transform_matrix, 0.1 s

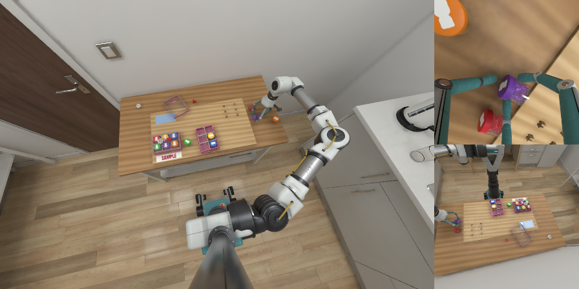R 619 -404 21, -1 18 -98, -2 98 18, 42, tips 0 -26 199, 24 14 200, -25 15 201. Base. Camera 146 -22 897, 35 -7 -93, -21 -98 0
matrix: -1.000 -0.018 -0.006 0.619 -0.019 0.984 0.180 -0.404 0.003 0.180 -0.984 0.021; gripper: 0.042; thumb: 0.000 -0.026 0.199; index: 0.024 0.014 0.200; middle: -0.025 0.015 0.201
base: 0.000 0.000 0.000

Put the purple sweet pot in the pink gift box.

matrix: -1.000 -0.018 -0.006 0.619 -0.019 0.984 0.179 -0.403 0.003 0.179 -0.984 0.023; gripper: 0.027; index: 0.017 0.013 0.198; middle: -0.018 0.013 0.199
